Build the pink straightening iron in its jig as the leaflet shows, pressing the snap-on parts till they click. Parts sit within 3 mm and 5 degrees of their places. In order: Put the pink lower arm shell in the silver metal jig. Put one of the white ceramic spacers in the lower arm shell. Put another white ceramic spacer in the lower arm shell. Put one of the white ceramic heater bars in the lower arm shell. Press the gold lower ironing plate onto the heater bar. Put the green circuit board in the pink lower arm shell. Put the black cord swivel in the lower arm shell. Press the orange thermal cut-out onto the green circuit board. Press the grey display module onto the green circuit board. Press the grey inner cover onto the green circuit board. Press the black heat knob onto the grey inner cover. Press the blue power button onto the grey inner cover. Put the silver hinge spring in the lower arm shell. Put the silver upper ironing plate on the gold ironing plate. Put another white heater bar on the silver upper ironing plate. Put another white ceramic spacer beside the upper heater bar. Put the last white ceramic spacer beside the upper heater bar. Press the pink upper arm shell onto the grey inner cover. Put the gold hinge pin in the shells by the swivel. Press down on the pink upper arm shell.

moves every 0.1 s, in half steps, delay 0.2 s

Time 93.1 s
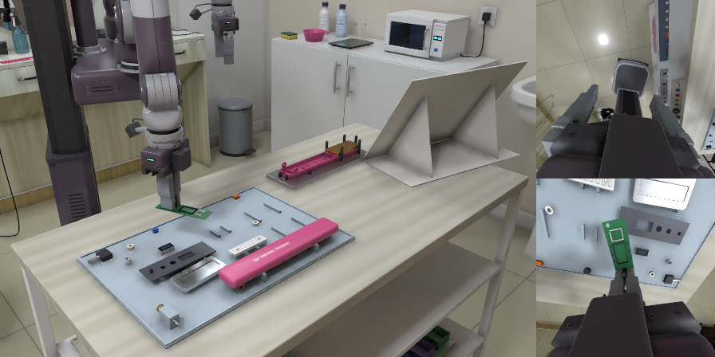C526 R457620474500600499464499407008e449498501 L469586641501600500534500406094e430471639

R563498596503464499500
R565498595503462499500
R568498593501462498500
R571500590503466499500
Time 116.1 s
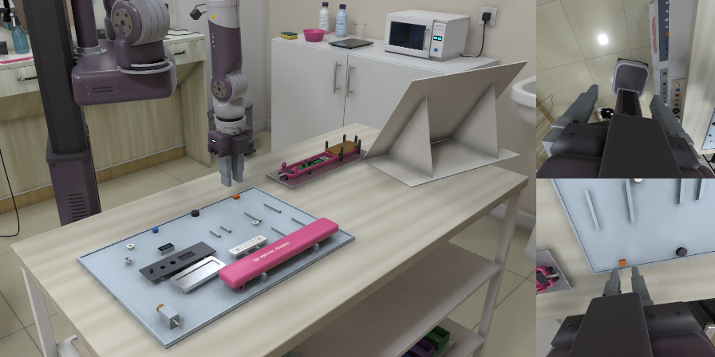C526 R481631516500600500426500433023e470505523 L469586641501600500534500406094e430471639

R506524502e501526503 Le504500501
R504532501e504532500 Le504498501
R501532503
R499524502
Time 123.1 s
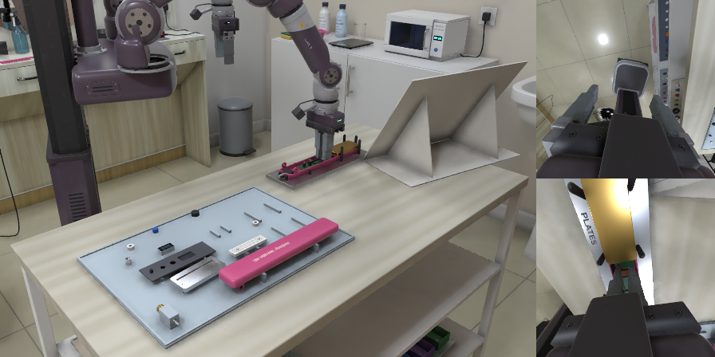C526 R540635566501600499567499426013e496525559 L469586641501600500534500406094e430471639

R496520499
R496520500
R496518500
R496506500
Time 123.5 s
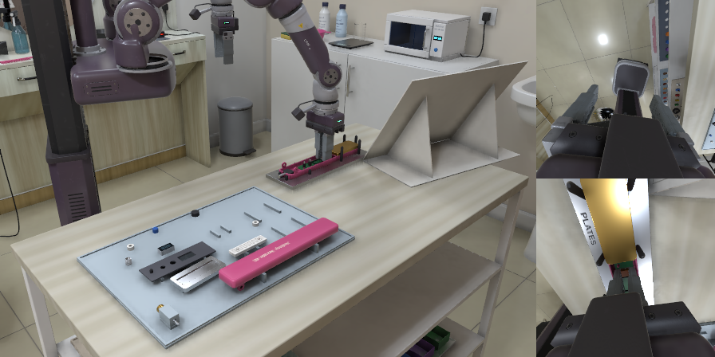C526 R541636566501600500567499426013e496525559 L468586641501600500534500406094e430471639

R496494500
R496490500
R496488499
hold
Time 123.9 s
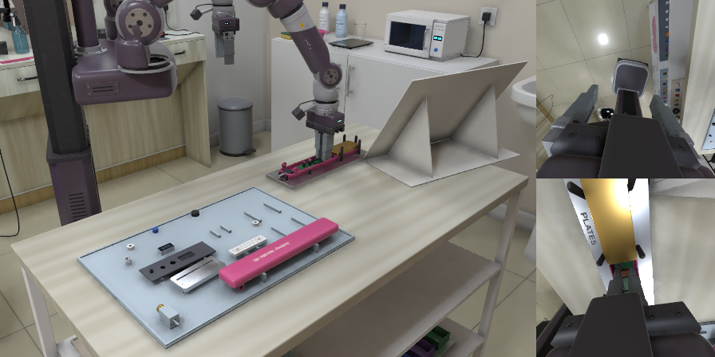C526 R541635566501600499567499426013e496524559 L469587641500600500534500406094e430471639

hold
hold
hold
R497502501
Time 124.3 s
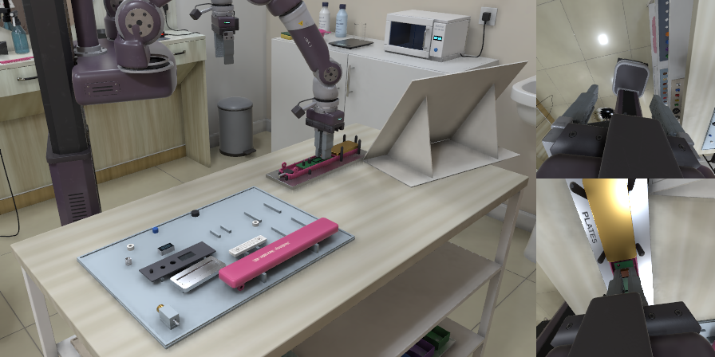C526 R540634566501600499567499426013e496524559 L469586641501600500534500406094e430471639

R497504501
R498506499
R498504499
hold
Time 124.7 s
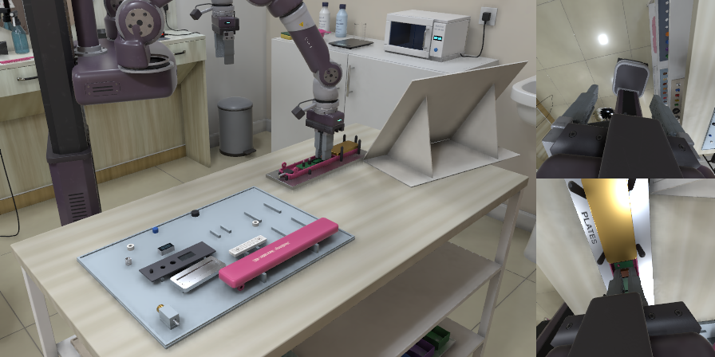C526 R540635566501600499567499426013e496524559 L469586641501600500534500406094e430471639

hold
hold
R497500501500500500510
R497500501500500500504
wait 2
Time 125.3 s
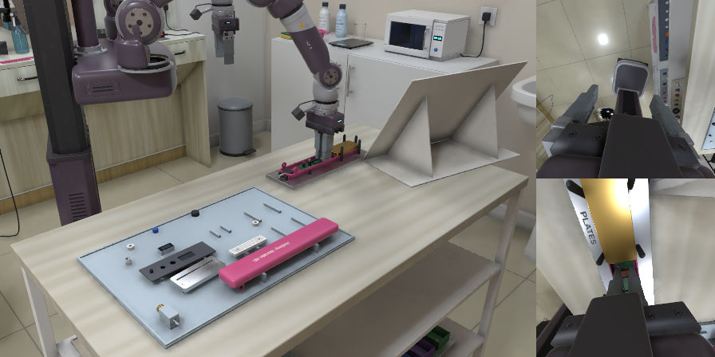C526 R540636566501600499567499426021e496525559 L469586641501600500534500406094e430471639

hold
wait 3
R498484499
R496466499
R491440495
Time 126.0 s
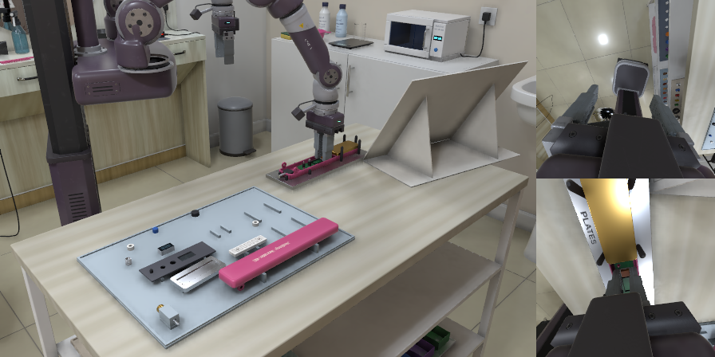C526 R540636566501600499567499426017e496525559 L469586641501600500534500406094e430471639

R482422485
R457438461
R432468436
R420488423e460462458
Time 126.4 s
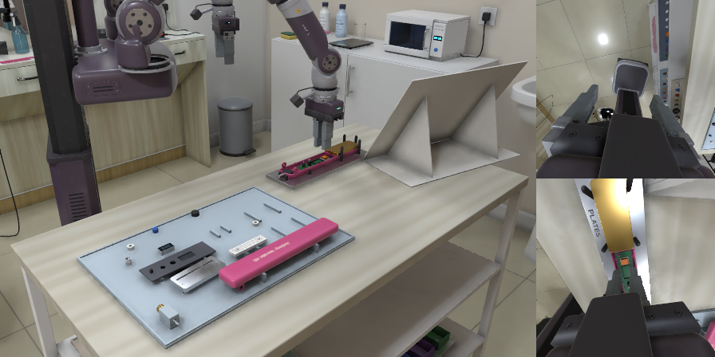C526 R539625564501600499567499426017e492515558 L469587641501600500534500406094e430471639

R416496422e459470455
R416498422e460476453
R418498423
R416498422499500502500
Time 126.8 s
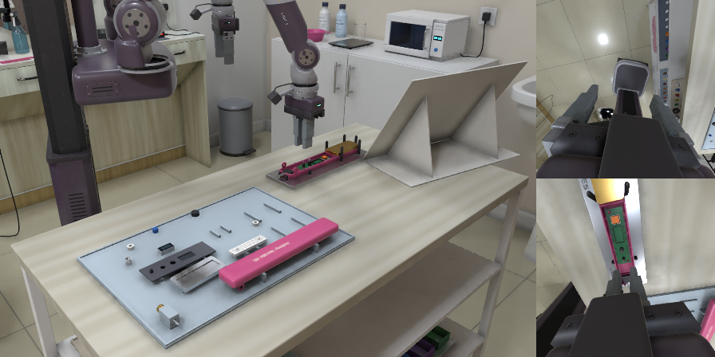C526 R521621547501600500567499426017e481504546 L469586641501600500534500406094e430471639

R416498422
R418498423
R418498421
R422498418
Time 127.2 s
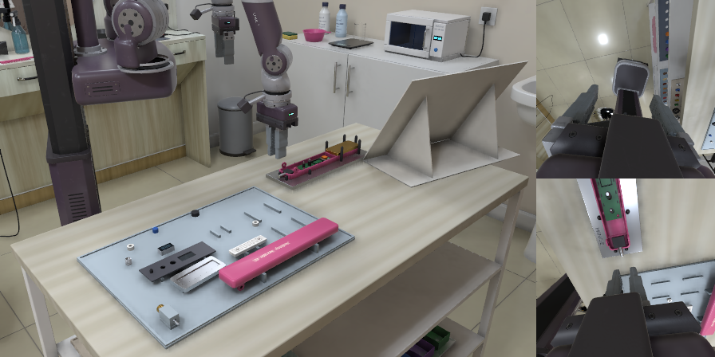C526 R504621530501600500567500426017e473500536 L469586641501600500534500406094e430471639

R425498415
R428498413
R429500410499498502500
R432500409
